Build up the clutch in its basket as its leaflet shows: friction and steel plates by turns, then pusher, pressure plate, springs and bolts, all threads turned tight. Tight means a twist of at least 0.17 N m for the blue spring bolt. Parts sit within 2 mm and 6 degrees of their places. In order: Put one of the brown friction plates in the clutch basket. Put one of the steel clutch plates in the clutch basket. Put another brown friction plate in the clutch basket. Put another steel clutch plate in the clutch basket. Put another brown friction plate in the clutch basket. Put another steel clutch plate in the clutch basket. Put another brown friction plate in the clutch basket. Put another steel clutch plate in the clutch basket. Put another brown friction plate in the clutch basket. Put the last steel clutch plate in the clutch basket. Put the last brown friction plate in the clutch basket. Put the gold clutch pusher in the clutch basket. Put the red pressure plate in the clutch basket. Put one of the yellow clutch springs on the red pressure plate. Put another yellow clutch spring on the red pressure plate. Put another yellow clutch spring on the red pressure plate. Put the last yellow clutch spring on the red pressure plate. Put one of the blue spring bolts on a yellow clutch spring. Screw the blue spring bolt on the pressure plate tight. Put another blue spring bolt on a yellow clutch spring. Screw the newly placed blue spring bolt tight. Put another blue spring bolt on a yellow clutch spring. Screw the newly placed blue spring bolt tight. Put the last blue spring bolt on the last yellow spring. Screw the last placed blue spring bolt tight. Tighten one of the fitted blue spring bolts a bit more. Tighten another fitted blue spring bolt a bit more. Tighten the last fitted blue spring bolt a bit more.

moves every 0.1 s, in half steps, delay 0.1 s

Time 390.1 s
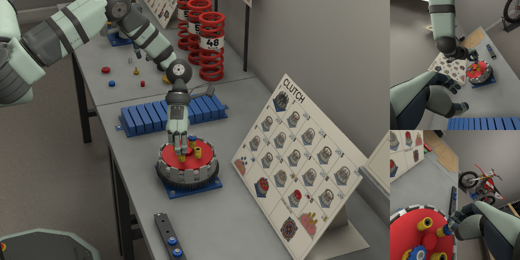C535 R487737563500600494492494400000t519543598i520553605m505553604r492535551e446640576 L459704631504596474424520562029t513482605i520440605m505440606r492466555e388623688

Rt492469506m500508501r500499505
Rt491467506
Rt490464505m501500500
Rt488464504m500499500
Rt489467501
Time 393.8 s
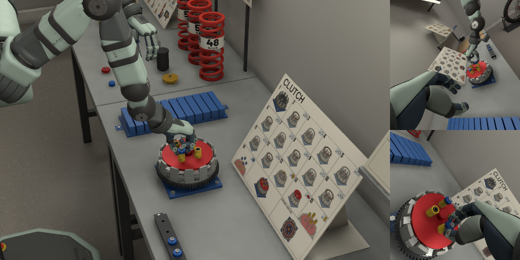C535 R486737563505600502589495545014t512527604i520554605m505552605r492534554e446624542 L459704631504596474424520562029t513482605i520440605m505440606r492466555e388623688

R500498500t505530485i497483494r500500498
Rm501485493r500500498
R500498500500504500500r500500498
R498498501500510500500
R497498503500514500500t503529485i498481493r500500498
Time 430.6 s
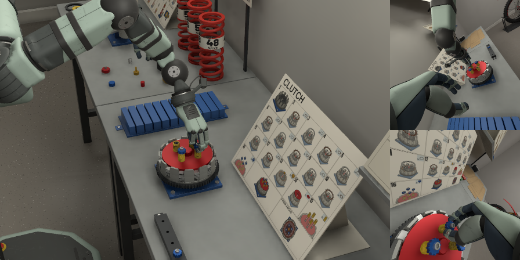C535 R497737568500600500529500404015t513525604i520553605m505553605r492536547e453643566 L459704631504596474424520562029t513482605i520440605m505440606r492466555e388623688

R499496494500608500500e495576570
R499496494499598498500t500514495i499493498m500495498
R500498496501588497500e496588541
R501498497502588499500e497574523
R499498498502598499500
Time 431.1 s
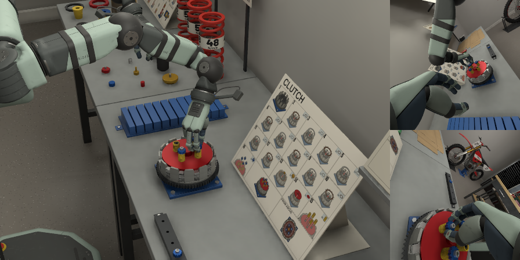C535 R498737568501600500447501415015t511526604i520553605m505554605r492536547e452659578 L459704631504596474424520562029t513482605i520440605m505440606r492466555e387623688

R498498496500608500500t504514496i499492498m500492497e525550457
R498498494501612502500e533516431
R498498494503594501500t502508498i499495499m500495499e528502433
R498496496502550499500t500502500i499499500m500499500
R497494497t499500500i500501500m500501500
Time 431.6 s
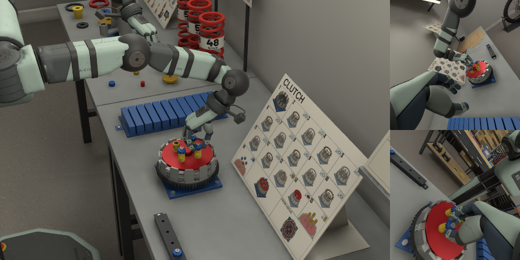C535 R498737567500600500400500491015t512526604i520554606m506554606r492536547e457668567 L459704631504596474424520562029t513482605i520440605m505440606r492466555e388623688

R497494497t500499500
R497494499i500501499m500501499
R497494497t500499499i500501499
R497494497500482500500t500496500i499504500m500504500
R497492497500438500500t500496500i499504500m500505500
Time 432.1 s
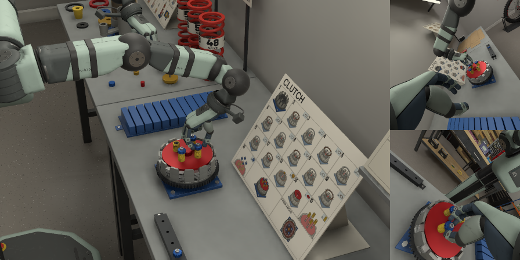C535 R498736567500600500401500487021t511523604i520556605m506557605r492536547e457667567 L459704631504596474424520562029t513482605i520440605m505440606r492466555e388623688

R496490500500402500500i500503500
R494492502500388500500m500501500r500499503
R496496500499386498500t501499500r500498505
R497498497499386498500t501499500r500498506
R497498497498386501500r500499505e456426530
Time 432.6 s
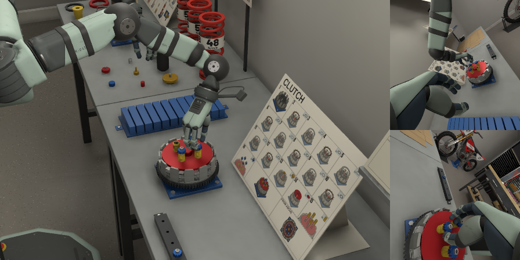C535 R498735568500600501450501413027t512520604i520559605m506560606r492534551e451653577 L458704631504596474424520562029t513482605i520440605m505440606r492466555e388623688

R497498497498388501500
R497498497500388500500r500500502e473438492
R497498499500388500500e489444465
R499498498499388498500
R499500498499388498500e489454465
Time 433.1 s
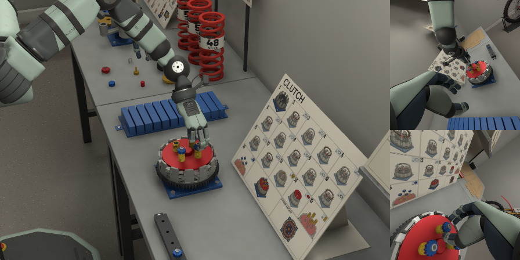C535 R497735568499600500554500416027t512520604i520559605m506560606r492534555e442634578 L458704631504596474424520562029t513482605i520440605m505440606r492466555e388623688

R498500496500390500500
R498500496500392500500
R499500498502398499500
R501498497502402499500
R500500496500404500500
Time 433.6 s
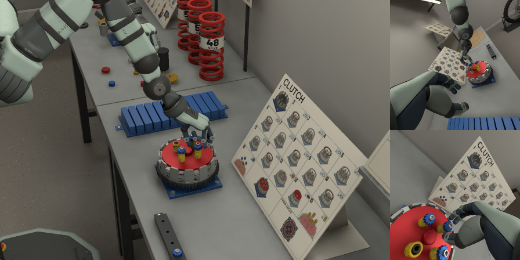C535 R497735568500600500600500502027t512520604i520559605m506560606r492534555e442623563 L458704631504596474424520562029t513482605i520440605m505440606r492466555e388623688

R500500496500404500500
R501500497501400502500
R502500499501394502500
R501500497502390499500
R501500497500386500500
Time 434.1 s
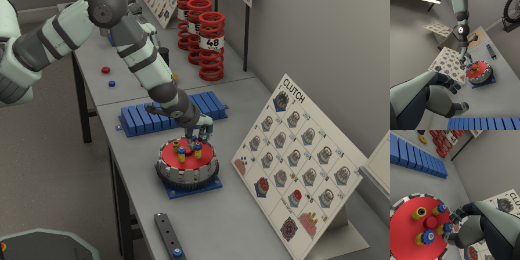C535 R497735568500600500555500584027t512520604i520559605m506560606r492534555e449627541 L458704631504596474424520562029t513482605i520440605m505440606r492466555e388623688

R501500497500386500500
R499498498501388502500
R497498499501388502500
R496500502500388500500
R496500502498390501500
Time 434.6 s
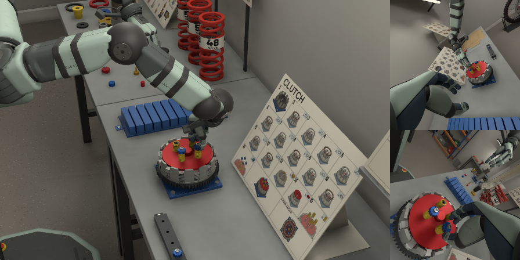C535 R497735567500600501450499587027t512520604i520559605m506560606r492534555e458647536 L459704631504596474424520562029t513482605i520440605m505440606r492466555e388623688

R499500498497392499500e517602510
R499500494499392498500
R494500501500390500500e502536560
R493502503497388499500e498502577
R495504504497386499500t501502500i500497500m500496499e493488584
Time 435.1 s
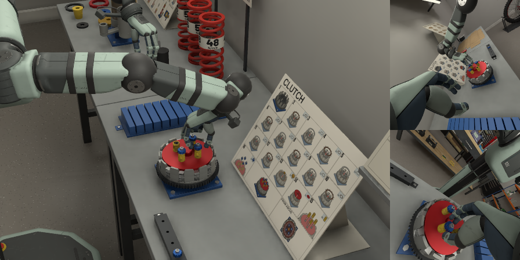C535 R498736567500600501400500499027t512520604i520559605m506560606r492534555e462668543 L459703630504596474424520562029t513482605i520440605m505440606r492466555e387623688

R497504503497388499500t501504500i500495500m500494499e488494579
R496502500497410499500m500495500
R496500500500454500500i500495500m500496500
R497500497t500503500i499500500m500501500
hold
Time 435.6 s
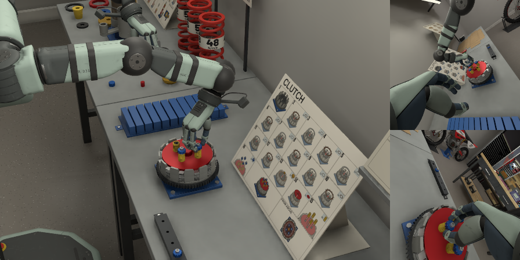C535 R498737568500600500428500431019t513524604i521555606m506555605r492534555e460667559 L458704631504596474424520562029t513482605i520440605m505440606r492466555e387623688

Rt500503501
Rt500503499i500496499m500497499
Rt501508497i500493498m500493498r500500498
R495500498t501513495i499490497m499491497
Ri499492498m499493498r500500497
Rt501513496
Rr500500498
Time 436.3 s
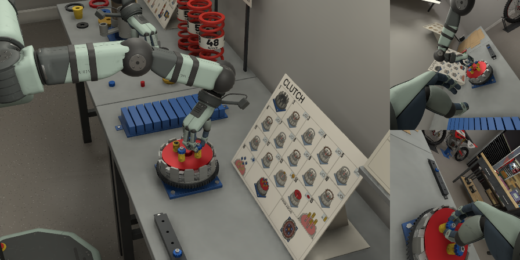C535 R498737567500600500427500431015t513526604i520553605m505553604r492534553e460667559 L459704631504596474424520562029t513482605i520440605m505440606r492466555e387623688

Rr500500498
Rr500500498
hold
R496500500500502500500r500500498
hold
R496498500500508500500
R497500499500546500500r500501499
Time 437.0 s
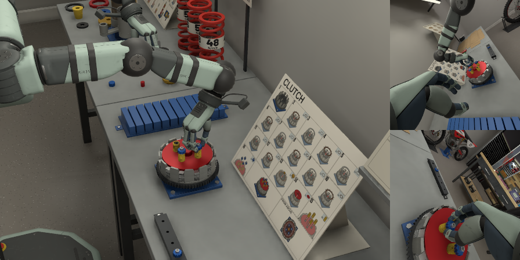C535 R498737567500600500427500432015t513526604i520553605m505553605r492534549e460667559 L459704631504596474424520562029t513482605i520440605m505440606r492466555e388623688

R497500499500588500500
R497498497500608500500
R497500497499612498500
R497500499499612498500r500501499
R497498499502612499500
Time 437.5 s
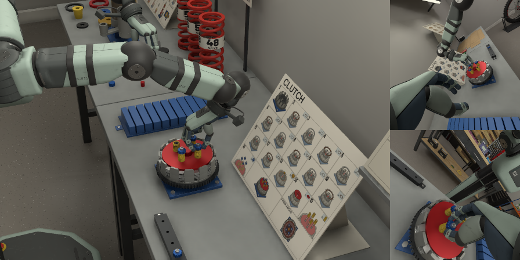C535 R498737567500600500400500504015t512526604i520553605m505553605r492535548e462663547 L459704631504596474424520562029t513482605i520440605m505440606r492466555e388623688

R497500499502612499500
R497500499500612500500
R497500499500612500500
R497500499499610498500
R496500500499610498500
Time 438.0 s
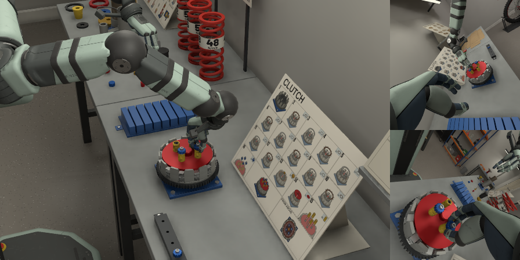C535 R497737567500600500457500590015t512526604i520553605m505553605r492536547e457647529 L458704631504596474424520562029t513482605i520440605m505440606r492466555e388623688

R496500500501612497500
R497500499500612500500e472464466
R497500499500612500500
R497500499499608498500
R497500499499604498500
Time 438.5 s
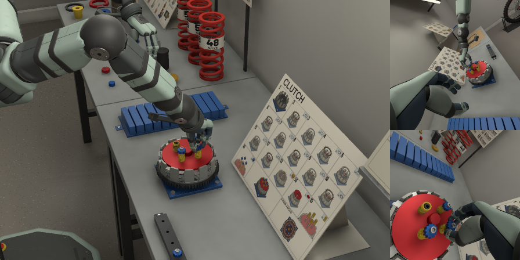C535 R497737567499600501560500580015t512526604i520553605m505554605r492536547e449634519 L458704631504596474424520562029t513482605i520440605m505440606r492466555e388623688

R497500499497598499500t503512496i498492497
R497500499497594499500
R497500499499592498500
R497498499500594500500
R499498498500598500500
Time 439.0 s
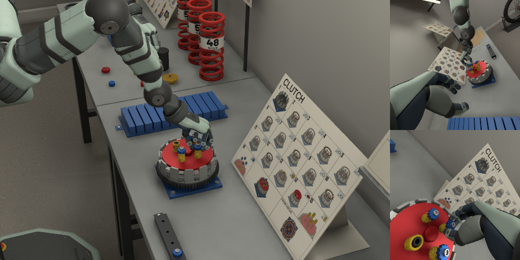C535 R497738567500600500600500499015t514527604i520554605m505554605r492536547e450629539 L459704631504596474424520562029t513482605i520440605m505440606r492466555e388623688

R501498497499604498500t500511497i498491498
R501498497499612498500
R499498498499614498500t500513496m501495498
R498498496499614498500
R498498494500610500500e501564567
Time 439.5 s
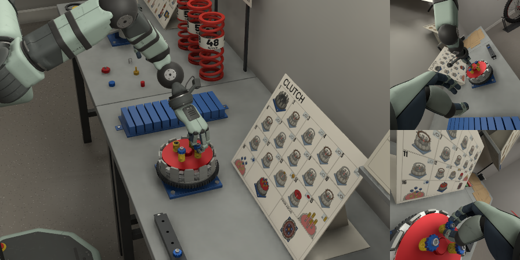C535 R497738568500600500552500415015t513525604i519553605m505553605r492536547e452639562 L458704631504596474424520562029t513482605i520440605m505440606r492466555e388623688

R498498494500604500500e494568568
R498498494500598500500e497584558
R498500496502594499500e496586545
R499500498502592499500t502515495i499494498e499576527
R499498498502600499500
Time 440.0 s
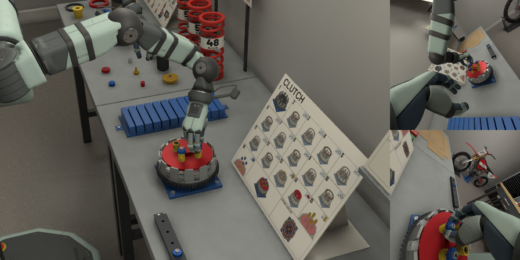C535 R497738568500600500457500410015t512525604i519552605m506553605r492536547e452658577 L459704631504596474424520562029t513482605i520440605m505440606r492466555e388623688

R498500496500608500500e525556461
R498500496501610502500e531524435
R496498495503598501500t502508498i499495499m499496499e529502435
R496496495502556499500t500502500i500499500m500499500
R497496497t500499500i500501500m500501500
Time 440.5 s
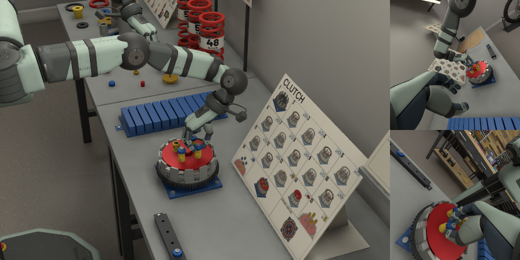C535 R498738567500600500401500486015t512526604i519554605m506554605r492536547e457668567 L459704631504596474424520562029t513482605i520440605m505440606r492466555e388623688

R497494499500502500500
R497494499t501499500i500501500m500501500
Rt500499500i500501500
R497494497500484500500t500496500i500504500m500504500
R496490500500442500500t500497500
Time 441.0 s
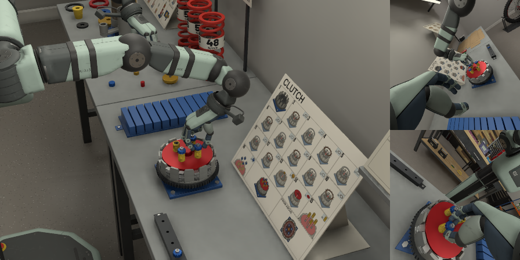C535 R498737567500600500400500493020t512524604i519556606m506556605r492536547e458668566 L458704631504596474424520562029t513482605i520440605m505440606r492466555e388623688

R496490500500404500500i500502500
R496492502500390500500i500501500r500499503
R496494500499388498500t501499500r500499504
R495496498499386498500r500499505
R497498497500386500500t501498501r500499505
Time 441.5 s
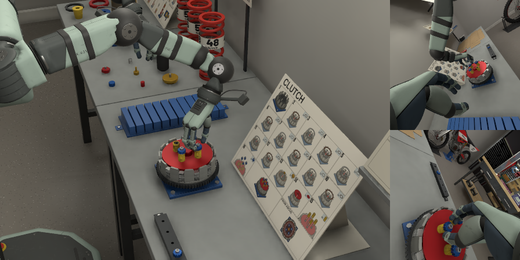C535 R498735568500600500439500421026t512521604i519559606m506560605r492535549e451654577 L458704631504596474424520562029t513482605i520440605m505440606r492466555e388623688

R497500497500388500500r500499504
R497500497500388500500e470438500
R498498496499388498500m499500500e483444477
R499498498499388498500r500500501
R499498498499388498500e489456470
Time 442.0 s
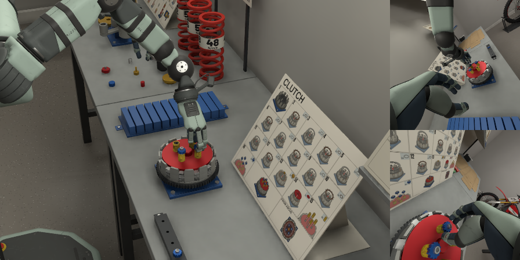C535 R497735567500600501552501414028t513519605i519559606m505560605r492534555e441631577 L458704631504596474425520562029t513482605i520440605m505440606r492466555e388623688

R499498498500390500500
R499500498500394500500
R498500496500400500500
R498500496500404500500
R500500496502406499500
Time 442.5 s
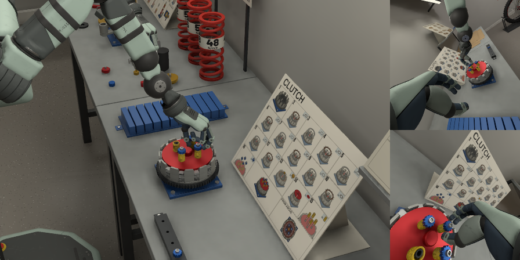C535 R497735568499600500599501490028t513519605i519559606m505560605r492534555e442624565 L458704631504596474424520562029t513482605i520440605m505440606r492466555e388623688

R501500497502404499500
R501498497500400500500
R501500497501394502500
R501500497501390502500
R501500497500388500500
